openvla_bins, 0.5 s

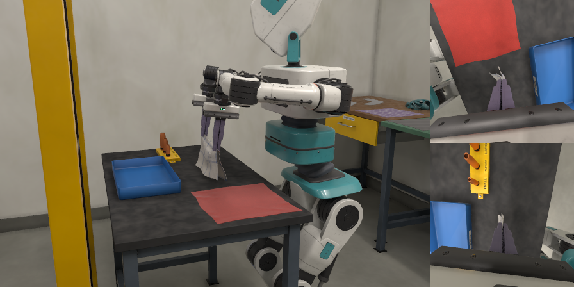R -48 -42 1737, -13 97 20, 97 8 24, 2. L 5 16 1520, -12 97 21, -97 -7 -23, 2. Base. Camera 1313, -1 -97 -24

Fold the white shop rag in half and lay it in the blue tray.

56 91 92 118 113 160 7 63 88 92 120 112 161 7 128 128 128
